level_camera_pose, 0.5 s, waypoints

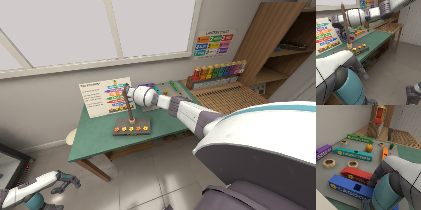R -152 700 804, -9 93 36, 96 -2 27, 21, tips 21 31 153, 22 90 155, 9 55 93. L -365 562 51, 46 87 -20, -38 -1 -92, 35, tips 21 -20 153, 21 -96 154, 9 -55 93. Base. Head -39 44. Camera 751, 0 69 72, 100 0 0
R462675451491593536596498527021t500500500i500500500m500500500 L409641263546587480462499408035t500500500i500500500m500500500 B500500500 E500500

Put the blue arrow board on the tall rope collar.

R463677451491593536597499525015t500507500i500499500 L409640263546587480462499408035t500499500
